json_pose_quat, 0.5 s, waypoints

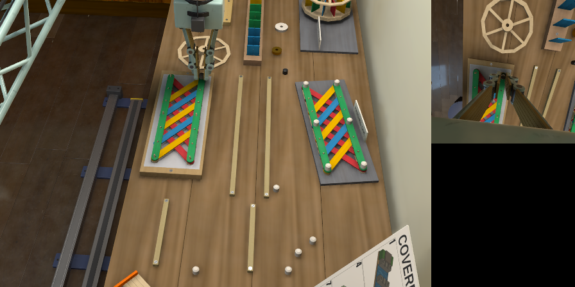R 412 851 58, 0 0 -100, 100 0 0, 14. Camera 554 -377 1079, -6 68 -73, 100 8 0
{"arm": {"position": [0.412, 0.851, 0.058], "rotation": [0.001, -0.706, -0.708, -0.001], "gripper": 0.014}}

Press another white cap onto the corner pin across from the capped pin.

{"arm": {"position": [0.412, 0.848, 0.074], "gripper": 0.026}}
